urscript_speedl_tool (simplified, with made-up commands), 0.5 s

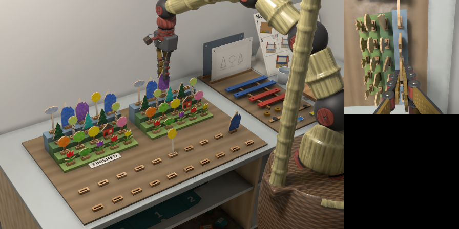R 7 974 1781, 0 100 0, -58 0 82, 3. Base. Camera 1155, 2 55 84, 100 -4 0

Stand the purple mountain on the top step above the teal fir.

speedl(in_tool([-0.002, 0.000, 0.033, 0.00, 0.00, 0.00]), a=5)
rq_move(255)
set_base([0.000, 0.000, 0.000])
